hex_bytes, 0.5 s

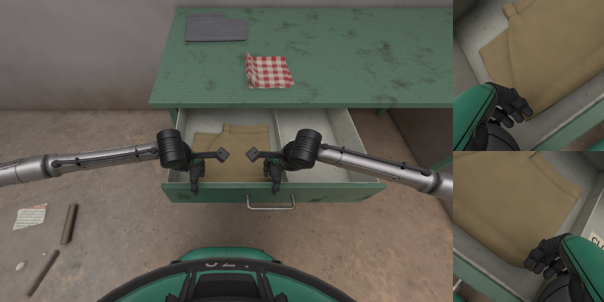R 135 554 238, -2 93 -37, -6 37 93, 60, tips 15 10 124, 21 84 125, 4 85 125, -13 85 122, -28 87 109. L -86 554 236, 2 92 -38, -7 -38 -92, 59, tips 15 -10 125, 21 -84 125, 4 -85 125, -13 -85 122, -27 -87 109. Base. Head 0 52. Camera 1299, 0 85 53, 100 0 0

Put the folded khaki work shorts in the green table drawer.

8146FB74C800800800C8A81C8D57CD7F27367F38017997EF7FF7BC8007FF7B380081090C751800800800A1F8137627E37FF8A57F18018607F880083E80080384280A804800800800800
